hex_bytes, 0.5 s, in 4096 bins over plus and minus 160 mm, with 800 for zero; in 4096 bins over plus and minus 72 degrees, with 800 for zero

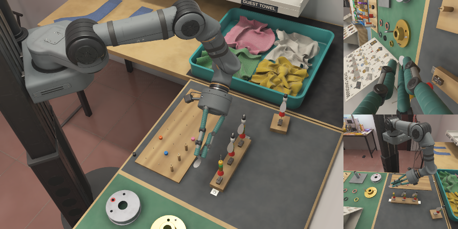R 3 965 679, -35 50 -79, -48 63 61, 15. Base. Camera 1908, -7 75 66, 100 9 0

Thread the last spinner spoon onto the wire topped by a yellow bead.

84567F70781B797E1CED1800800800
